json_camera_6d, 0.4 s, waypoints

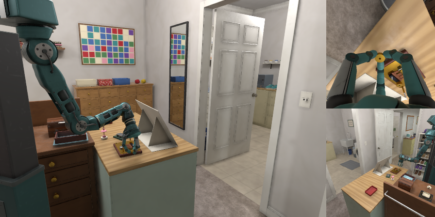R -175 241 1088, -1 97 24, -70 -18 69, 19, tips 0 -18 152, 14 8 152, -16 9 152. Base. Camera 545, 1 -97 -23
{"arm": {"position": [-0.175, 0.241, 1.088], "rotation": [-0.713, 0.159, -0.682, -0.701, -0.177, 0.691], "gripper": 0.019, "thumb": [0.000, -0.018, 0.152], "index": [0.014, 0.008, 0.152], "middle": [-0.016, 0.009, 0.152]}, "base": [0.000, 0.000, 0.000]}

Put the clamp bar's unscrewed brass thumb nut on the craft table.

{"arm": {"position": [-0.175, 0.280, 1.097], "rotation": [-0.713, 0.157, -0.683, -0.701, -0.174, 0.692], "gripper": 0.004, "thumb": [0.000, -0.011, 0.149], "index": [0.006, 0.001, 0.147], "middle": [-0.008, 0.002, 0.147]}, "base": [0.000, 0.000, 0.000]}
